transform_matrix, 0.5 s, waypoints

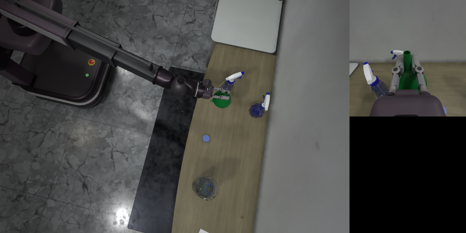R 1060 -190 303, 100 5 -7, 5 -100 0, 13. Camera 925 -548 1177, -6 25 -97, 97 23 0
matrix: 0.065 0.051 0.997 1.060 0.003 -0.999 0.051 -0.190 0.998 0.000 -0.065 0.303; gripper: 0.013

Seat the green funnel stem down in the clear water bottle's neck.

matrix: -0.026 -0.016 1.000 1.068 0.522 -0.853 0.000 -0.253 0.853 0.521 0.030 0.322; gripper: 0.000
